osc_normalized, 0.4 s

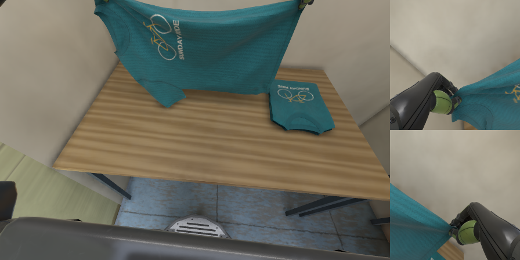R 705 -248 461, 41 0 -91, 91 10 41, 0, tips 15 39 124, 22 52 126, 2 48 124, -12 47 122, -28 49 110. L 703 354 457, 40 1 -92, -92 1 -40, 0, tips 19 -43 123, 22 -58 127, 1 -51 125, -13 -47 121, -28 -49 109. Base. Head 6 54. Camera 98 8 627, 58 6 -82, 10 -100 0

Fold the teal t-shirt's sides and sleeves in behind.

[0.140, 0.000, 0.310, 0.010, -0.149, -0.022, 1.00, 0.000, 0.000, 0.000, 0.000, 0.000, 0.000, 0.000, 0.000, 0.000, 0.000, 0.000, 0.000, 0.000, 0.000, 0.000, 0.166, -0.003, 0.309, 0.000, -0.141, -0.006, 1.00, 0.000, 0.000, 0.000, 0.000, 0.000, 0.000, 0.000, 0.000, 0.000, 0.000, 0.000, 0.000, 0.000, 0.000, 0.000, 0.000, 0.000, 0.000, 0.000, 0.000]
